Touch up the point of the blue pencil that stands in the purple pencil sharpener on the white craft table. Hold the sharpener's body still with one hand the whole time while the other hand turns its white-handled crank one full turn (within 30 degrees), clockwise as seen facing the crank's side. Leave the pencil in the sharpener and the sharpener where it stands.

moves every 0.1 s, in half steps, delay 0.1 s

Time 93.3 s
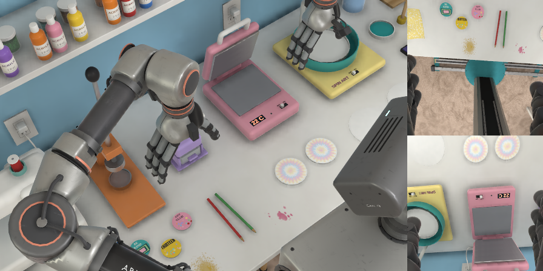C553 R554758509500600500419500441126t500425645i523574647m500574647r477574647e633711485 L473737415500600500581500559126t500576645i523426647m500426647r477426647e424693350

hold
Ri500503499r500503499
Ri500511495r500511495
Ri500517491r500517491
Ri500521487r500521487
Ri500516489r500516489
Ri500511492r500511492
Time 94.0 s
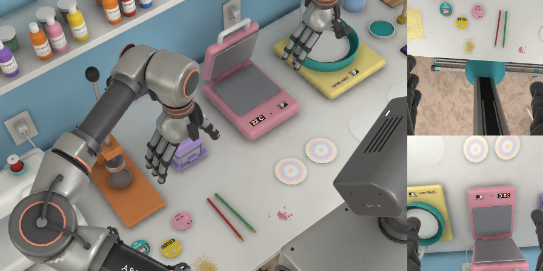C553 R554758509500600500419500441126t500424645i523595635m500574647r477595635e633711485 L473737415500600500581500559126t500576645i523426647m500426647r477426647e424693350

Ri500507495r500507495
hold
Rt500501500i500502498r500502498 Lt500499500i500501500m500501500r500501500
R497502499500502500500t500506500m500494500 L499504503500498500500t500497502i500502501m500502501r500502501
R492506498498504501500t500512500m500489500 L497508509502494499500t500488504i500506502m500506502r500506502
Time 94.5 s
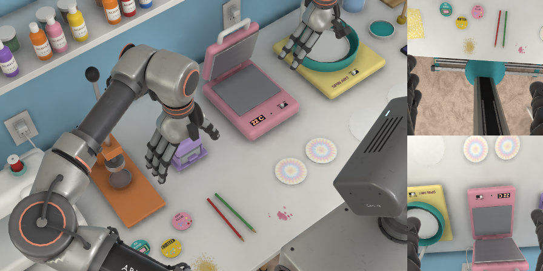C553 R554758509500600500419500442126t500426645i523600631m500572647r477600631e633711485 L473737415500600500581500559126t500575645i523427647m500427647r477427647e424693350

R481512501496510505500t500511500m500489500 L494518519502488496500t500497501i500502500m500502500r500502500
R470520499494516509500t500510499m500490499 L490528531502482496500t500489503i500506502m500506502r500506502
R460528498492522510500t500508499m500489499 L485540542504474495500t500482504i500509503m500509503r500509503
R451534499492526513500t500506500m500489500 L482550551507468493500t500502499i500499500m500499500r500499500
R446538498490528514500t500506500m500488500 L481554557507466493500t500498500i500501500m500501500r500501500
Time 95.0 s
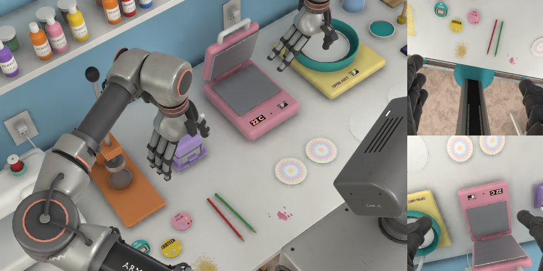C553 R545764509492600495410490457095t500441645i523598633m500554646r477598633e629715487 L470746425504600504567494574107t500560650i523435650m500435650r477435650e424699353

R444538497490530514500t500506500m500487500 L482554556507466493500t500509497i500495498m500495498r500495498
R447538497491530516500t500508500m500488500 L482556556507464493500t500499500i500500499m500500499r500500499
R447538497490530517500t500509500m500488500 L482556556507464493500t500509496i500496498m500496498r500496498
R447538497490530517500t500509500m500488500 L484556555507464493500
R446540496491530516500t500509500m500490500 L484556555509464492500t500507497
